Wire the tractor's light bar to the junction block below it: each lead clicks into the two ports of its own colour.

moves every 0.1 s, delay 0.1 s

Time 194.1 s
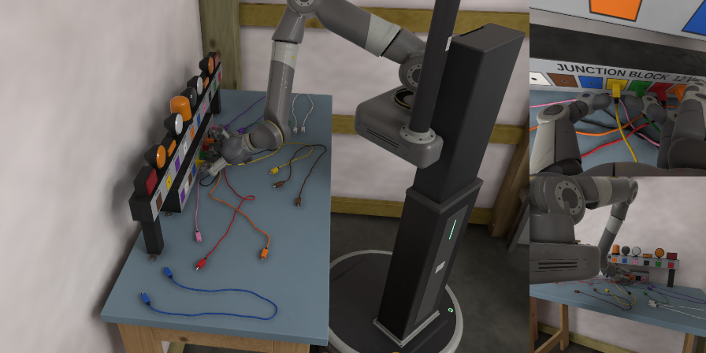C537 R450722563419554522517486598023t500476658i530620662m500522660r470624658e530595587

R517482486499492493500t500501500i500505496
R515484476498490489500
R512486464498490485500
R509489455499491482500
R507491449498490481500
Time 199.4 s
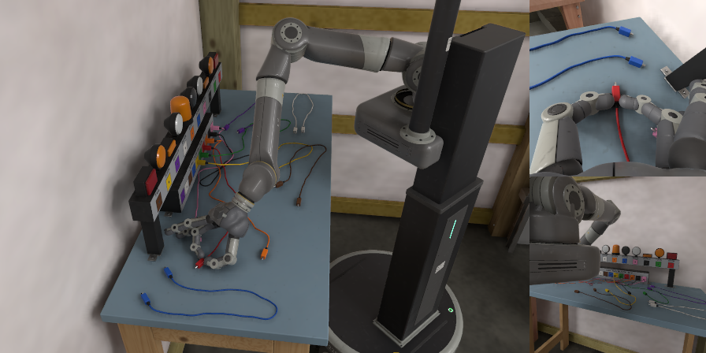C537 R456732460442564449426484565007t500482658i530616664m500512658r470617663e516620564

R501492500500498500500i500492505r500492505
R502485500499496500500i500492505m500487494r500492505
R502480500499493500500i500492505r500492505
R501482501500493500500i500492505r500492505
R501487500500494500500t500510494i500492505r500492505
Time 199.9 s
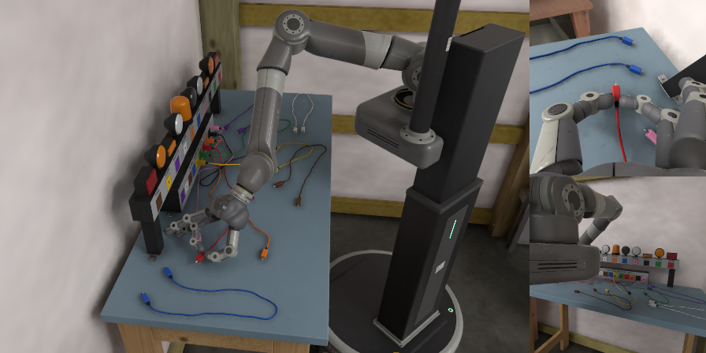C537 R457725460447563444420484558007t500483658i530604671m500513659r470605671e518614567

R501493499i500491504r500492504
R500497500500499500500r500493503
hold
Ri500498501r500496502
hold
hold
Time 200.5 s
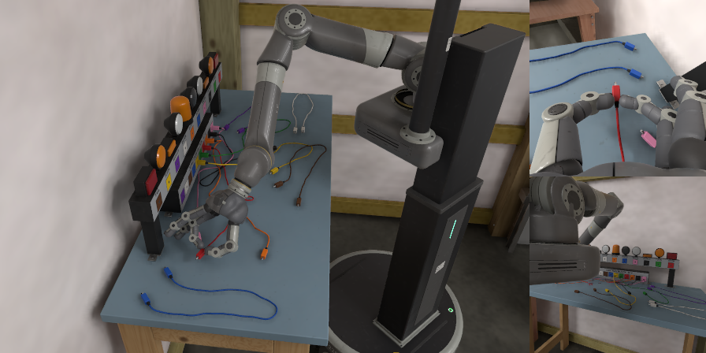C537 R457723460449563442418485556007t500483658i530595676m500513659r470595676e518612568

R508498504500496500500
R517495508500492501500
R530492514501486501500
R541491518501480501500
R546492521500478501500
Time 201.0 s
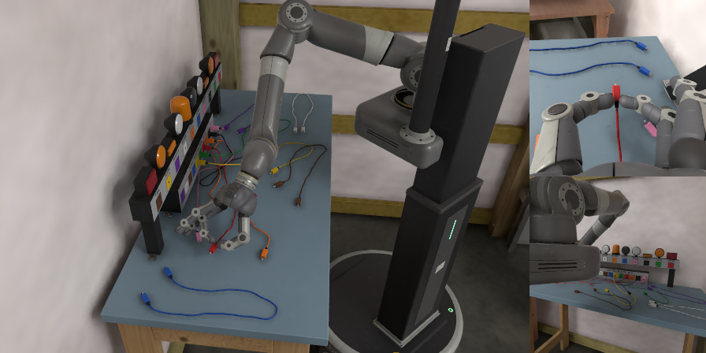C537 R470720465460564434409482537007t500483658i530594676m500513659r470594676e522610581

R548496522500477501500
R549499521501476501500
R549503521501475500500
R549506521500475500500
R548509522500476501500
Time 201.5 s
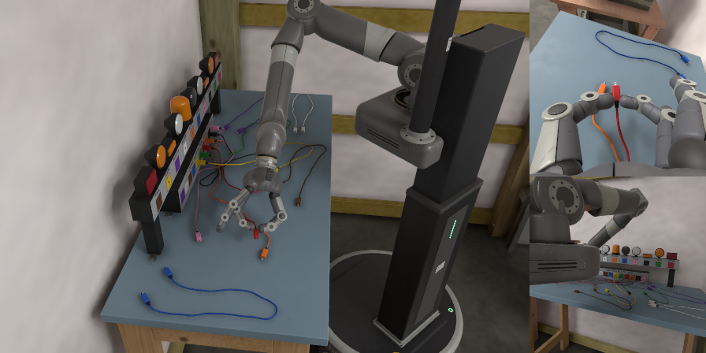C537 R497720477491564424402479494007t500483658i530594676m500513659r470594677e530614603

R548511522500477501500
R546514520500477501500
R538517516500478501500
R528520512500480501500
R516518507500485501500
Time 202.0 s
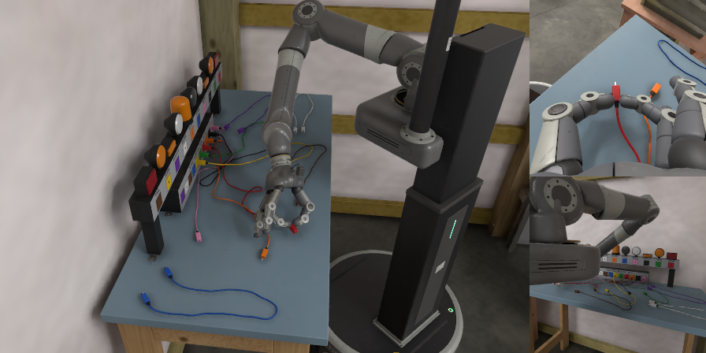C537 R520728487520564426414476456007t500483658i530594676m500513659r470594677e534624612

R507514503500491501500
R502507501500496501500
Rt500509495m500487494
Rt500510495m500486493
Rt500507497i500499500m500490496r500499500
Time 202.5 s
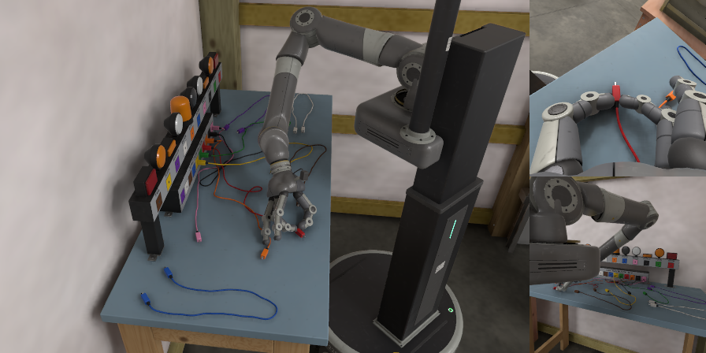C537 R522732488525564428418474449007t500483658i530594676m500513659r470594676e533627611

Rt500505497m500493497
Ri500501500r500501500
Rt500503498i500510496m500496498r500509496
Rt500498499i500520489m500503499r500520489
Rt500495500i500526483m500507500r500523486
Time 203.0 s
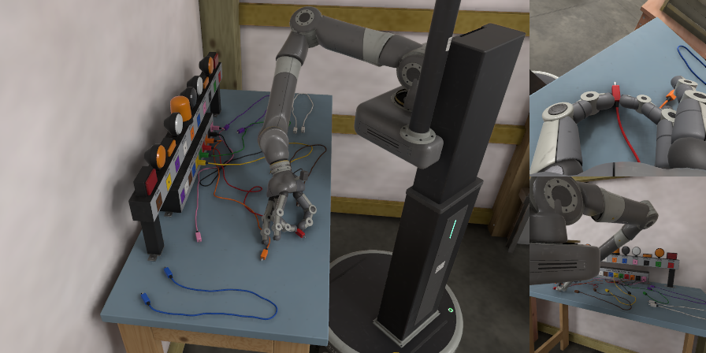C537 R522732488525564428418475449008t500482658i530602673m500514660r470602673e533627611

Rt500494500i500522485m500507500r500520486
Rt500494501m500506501r500514489
R500501500t500495500i500506495m500503500
Rt500496500m500501500
R500500500t500496500
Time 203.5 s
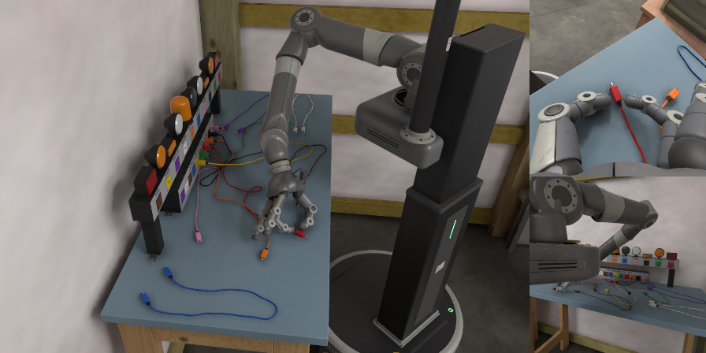C537 R522732488525564428418475449020t500478657i530624658m500521660r470624657e533627611

R500497501500499500500t500496501
R499493502500499499500
R496486505501499497500t500500501
R493483508501498494500t500502500
R492486509501498494500
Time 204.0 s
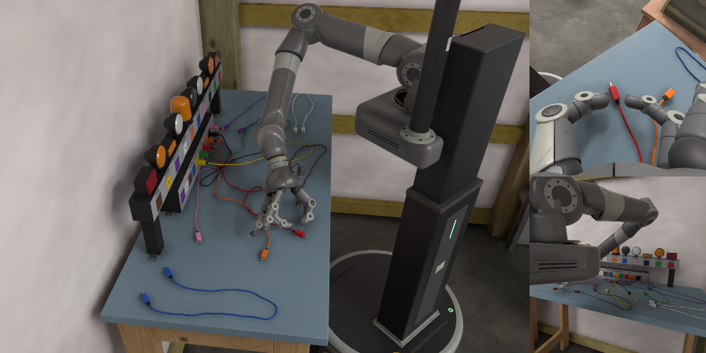C537 R520726490530564429418480446022t500475658i530624657m500521660r470624657e534623611

R494491507501498495500
R497496503501499497500
hold
hold
R500500500t500499500m500501500
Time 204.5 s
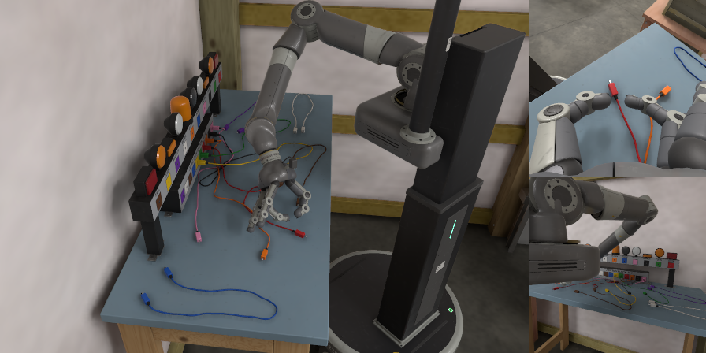C537 R519724492534564431418484445021t500477658i530624657m500521660r470625657e533622610

R496498500500503501500t500498500m500502500
R490496499501507503500
R481495497504512505500
R471494495506517506500
R463495494507522507500
